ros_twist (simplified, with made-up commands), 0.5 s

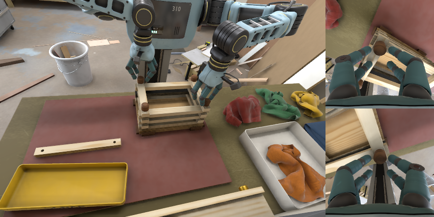R 293 -110 164, 0 0 -100, -30 -95 0, 33, tips 19 -25 131, 19 25 131, -19 24 131, -19 -24 131. L 430 104 164, 0 0 -100, 50 -87 0, 33, tips 18 25 131, 19 -25 131, -19 -24 131, -19 24 131. Base. Camera 790 -162 551, -62 20 -76, 17 98 12

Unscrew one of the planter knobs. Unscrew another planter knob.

right_twist: {linear: {x: 0.033, y: 0.022, z: 0.000}, angular: {x: 0.00, y: 0.00, z: -2.07}}
right_gripper: {position: 0.033}
right_thumb: {thumb_x: 0.000, thumb_y: 0.000, thumb_z: 0.000}
right_index: {index_x: 0.000, index_y: 0.000, index_z: 0.000}
right_middle: {middle_x: 0.000, middle_y: 0.000, middle_z: 0.000}
right_ring: {ring_x: 0.000, ring_y: 0.000, ring_z: 0.000}
left_twist: {linear: {x: 0.007, y: 0.038, z: 0.000}, angular: {x: 0.00, y: 0.00, z: -2.09}}
left_gripper: {position: 0.033}
left_thumb: {thumb_x: 0.000, thumb_y: 0.000, thumb_z: 0.000}
left_index: {index_x: 0.000, index_y: 0.000, index_z: 0.000}
left_middle: {middle_x: 0.000, middle_y: 0.000, middle_z: 0.000}
left_ring: {ring_x: 0.000, ring_y: 0.000, ring_z: 0.000}
cmd_vel: {linear: {x: 0.000, y: 0.000}, angular: {z: 0.000}}
